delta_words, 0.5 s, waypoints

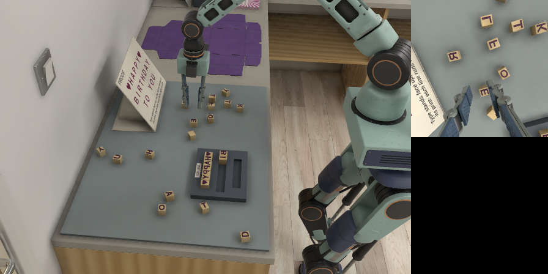R -34 899 1223, -1 100 1, 99 1 -14, 32. Base. Camera 1793, 1 65 76, 100 -1 0

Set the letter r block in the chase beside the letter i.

R left 32 down 27 away 72 cw 1 B500500500
